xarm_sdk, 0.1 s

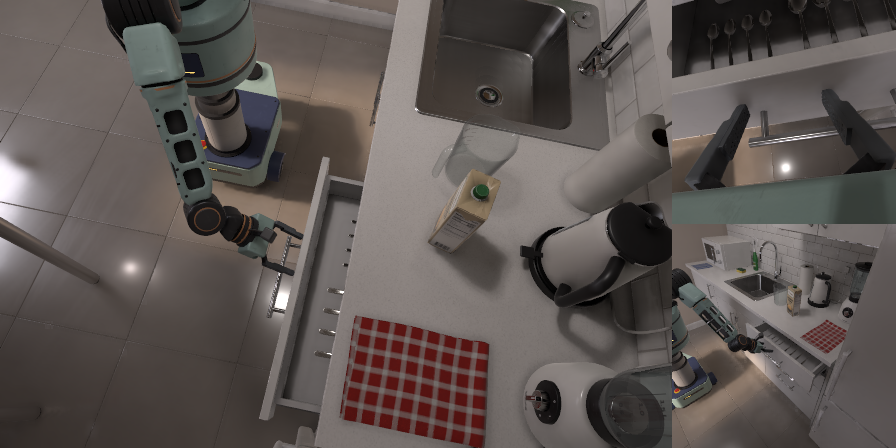R 639 452 838, 0 79 -62, 100 0 0, 80. Camera 931 539 1749, -39 -1 -92, -19 98 7
arm.set_servo_cartesian([639.2, 451.5, 838.1, -179.9, -51.9, 89.9])
arm.set_gripper_position(846)

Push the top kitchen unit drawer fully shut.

arm.set_servo_cartesian([637.6, 520.4, 836.6, -179.9, -57.0, 90.4])
arm.set_gripper_position(850)
